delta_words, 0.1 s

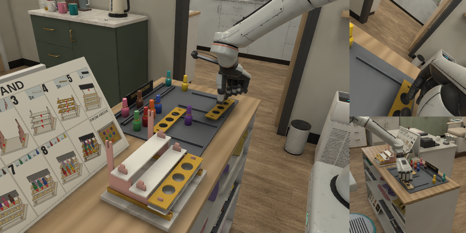R 219 473 982, -1 100 0, 51 0 86, 7, tips 25 46 154, 25 87 157, 9 62 105, -14 58 93, -30 55 84. Base. Camera 509, 2 49 87, 100 -4 0

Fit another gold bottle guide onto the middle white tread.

R left 1 down 7 close 1t500500500i500501500m500500500r500500499l500500500 B500500500
